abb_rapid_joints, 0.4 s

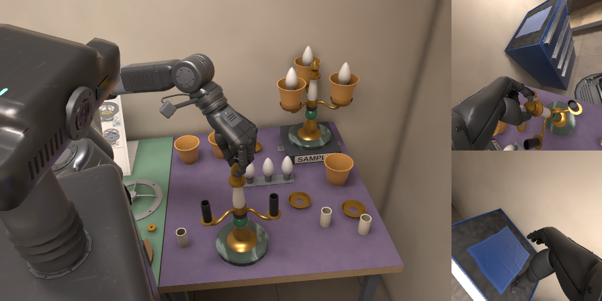R joints 18 109 19 87 108 -90 3, 337 -518 510, 0 0 -100, 100 0 0, 96, tips 15 -12 123, 21 106 124, 4 106 125, -13 107 122, -28 104 102. L joints 112 91 -99 132 111 -65 -20, 297 272 271, 0 0 -100, -50 86 0, 7, tips 6 -32 125, 25 -62 126, 6 -45 69, -10 -42 61, -21 -40 55. Torso joints 376. Base. Camera 91 -308 811, 24 74 -62, 93 -37 -8
T_ROB_R: MoveAbsJ [17.7,108.6,19.4,87.2,107.6,-89.7,3.4], vmax, fine, tool0;
T_ROB_R: g_MoveTo 96.0;
T_ROB_R: Set_thumb [14.9,-12.0,123.1];
T_ROB_R: Set_index [21.1,105.7,124.2];
T_ROB_R: Set_middle [3.9,106.3,125.3];
T_ROB_R: Set_ring [-12.6,106.7,121.6];
T_ROB_R: Set_little [-28.2,104.4,102.2];
T_ROB_L: MoveAbsJ [112.5,91.4,-99.0,131.8,110.7,-65.3,-20.1], vmax, fine, tool0;
T_ROB_L: g_MoveTo 6.9;
T_ROB_L: Set_thumb [6.2,-31.5,124.9];
T_ROB_L: Set_index [25.1,-62.1,125.6];
T_ROB_L: Set_middle [6.4,-44.8,68.8];
T_ROB_L: Set_ring [-9.7,-42.0,61.3];
T_ROB_L: Set_little [-21.1,-40.3,55.5];
Set_torso [376.0];
Set_base [0.0,0.0,0.0];

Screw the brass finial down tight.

T_ROB_R: MoveAbsJ [17.7,108.6,19.4,87.2,107.6,-89.6,3.4], vmax, fine, tool0;
T_ROB_L: MoveAbsJ [112.4,91.3,-99.1,131.8,110.6,-65.2,-20.2], vmax, fine, tool0;
T_ROB_L: g_MoveTo 3.8;
T_ROB_L: Set_thumb [-2.4,-33.1,124.8];
T_ROB_L: Set_index [32.0,-61.3,125.5];
T_ROB_L: Set_middle [6.4,-44.8,68.9];
T_ROB_L: Set_ring [-9.8,-42.0,60.5];
T_ROB_L: Set_little [-20.7,-40.4,55.6];
Set_base [0.1,0.0,0.0];
